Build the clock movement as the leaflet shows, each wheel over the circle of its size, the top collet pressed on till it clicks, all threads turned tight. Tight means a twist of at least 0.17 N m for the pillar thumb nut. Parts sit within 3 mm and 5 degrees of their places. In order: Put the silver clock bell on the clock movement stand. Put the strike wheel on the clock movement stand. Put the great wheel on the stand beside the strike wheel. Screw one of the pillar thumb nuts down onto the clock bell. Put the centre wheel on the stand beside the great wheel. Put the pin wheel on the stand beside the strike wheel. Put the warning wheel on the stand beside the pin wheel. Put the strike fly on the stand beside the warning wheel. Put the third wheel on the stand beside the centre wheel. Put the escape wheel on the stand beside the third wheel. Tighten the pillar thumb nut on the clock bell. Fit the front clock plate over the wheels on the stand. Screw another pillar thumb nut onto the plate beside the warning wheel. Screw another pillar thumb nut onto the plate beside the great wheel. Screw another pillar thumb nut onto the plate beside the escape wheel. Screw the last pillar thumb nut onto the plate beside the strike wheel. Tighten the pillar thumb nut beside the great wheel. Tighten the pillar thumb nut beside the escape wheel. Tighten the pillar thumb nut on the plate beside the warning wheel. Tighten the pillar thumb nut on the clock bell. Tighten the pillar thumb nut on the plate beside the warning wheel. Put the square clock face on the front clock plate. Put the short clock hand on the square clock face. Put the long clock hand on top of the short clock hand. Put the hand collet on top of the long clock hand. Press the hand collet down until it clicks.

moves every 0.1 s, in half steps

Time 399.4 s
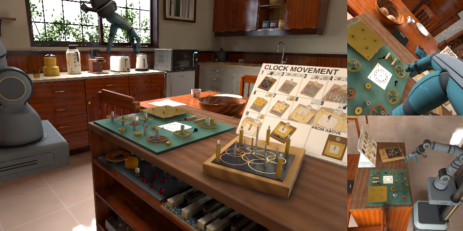C515 R459500468500600500581500559081t513490603i518589604m503590605e370464415

R502500500
R502494500
R502480500e500482500
R502462500e500464500
R502446500e500448500
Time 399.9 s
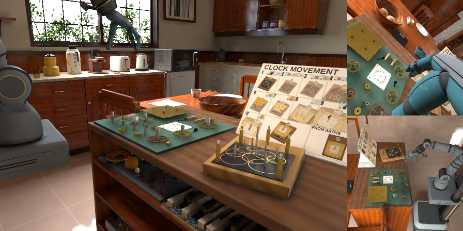C515 R459497468501600500581500559081t513490603i518589604m503590605e370462415

R502438500e502442500
R502438500e502442500
R502450500e500442500
R502468500e498458500
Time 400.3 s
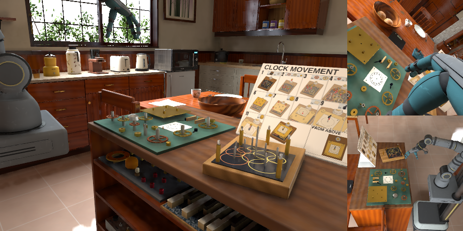C515 R459488468500600500581500559081t513490603i518589604m503590605e370453415

hold
hold
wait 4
Ri501500500m501500500
Ri502500500m502500500
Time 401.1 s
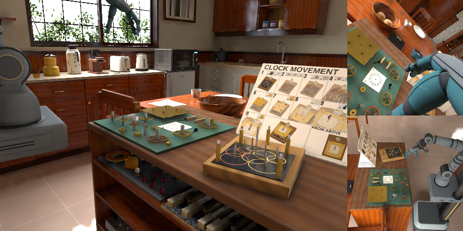C515 R459486468501600500581500559081t513490603i519589604m504590605e370450415

hold
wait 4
R502480500t500504501i500492501m500495500
R502468506
R501494530500496500500t500504501m500495500
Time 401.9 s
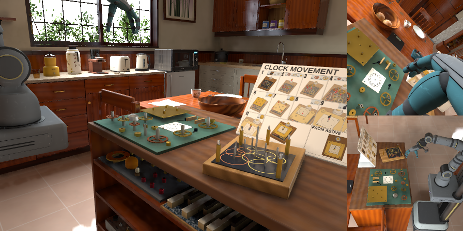C515 R459484468501600500581500559080t513492604i520583605m505586605e370450416

R502542558500494500500t500507500i500497500m500495500
R500594580500490500500m500495500
R499622592500490500500t500505501i500497500m500498500
R499636596500490500500t500517501i500491501m500492500
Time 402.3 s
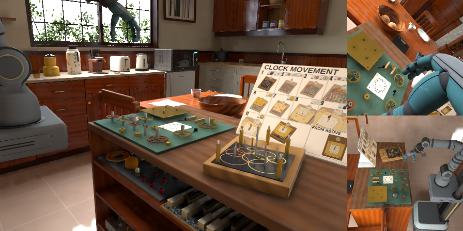C515 R459494478501600500579500562069t513499604i520579605m505581605e374449418

R499642596500490500500t499500500i501500500m500499500
R497644598500490502500t500498499i500502500
R497644598502488500500t500492499m500502500
R497644598502488500500
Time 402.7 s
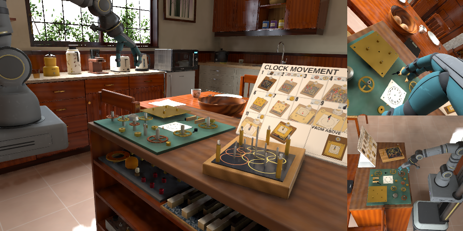C515 R458516494500600499575501566066t513501605i520579606m505579605e383447426

R497644598502488500500
R497646596500490500500
R497644598502490500500
R497640596502488500500
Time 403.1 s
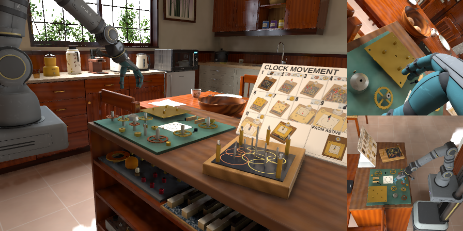C515 R458539509500600499571501570068t513499605i520579606m505579605e398448440

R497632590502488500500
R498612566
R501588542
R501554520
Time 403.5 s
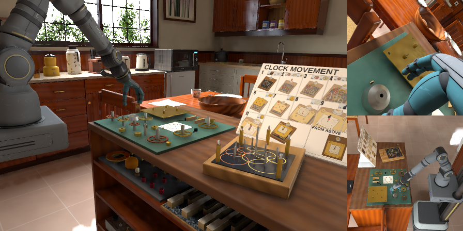C515 R457556520499600499568501574068t513499605i520579606m505579605e406456456

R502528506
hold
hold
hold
